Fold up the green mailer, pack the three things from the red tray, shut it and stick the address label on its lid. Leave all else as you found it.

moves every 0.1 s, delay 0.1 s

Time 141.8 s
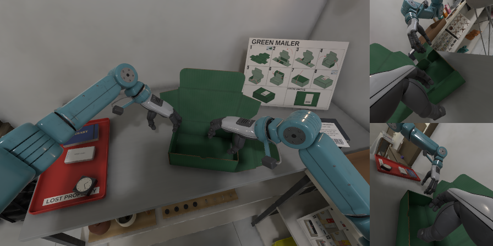C547 R530609331475596511430474567059t515510625i521584625m504584625e597596257 L481617354500600500400500508060t515491625i521416625m504416625e422570298 E500548

R554496504498499504500
R553496504498498504500
R553495504498498505500
R553496504498499504500
R550496504498499504500
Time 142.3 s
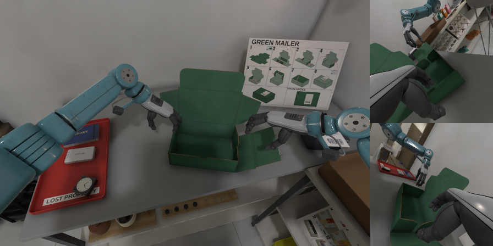C547 R559606332466594507431469566059t515510625i521584625m504584625e611587249 L481618354500600500400500508060t515491625i521416625m504416625e422570298 E500548

R531497502
hold
R500501500
hold
hold
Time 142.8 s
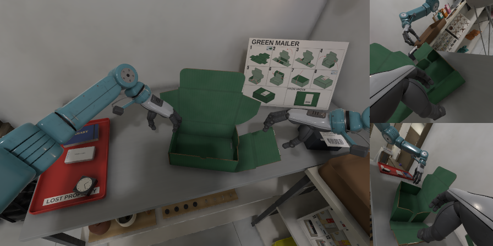C547 R570605333463593506431468565059t515510625i521584625m504584625e615584248 L481618354500600500400500508060t515491625i521416625m504416625e422570298 E500548

hold
hold
L500500499
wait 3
L499506501
L499512501
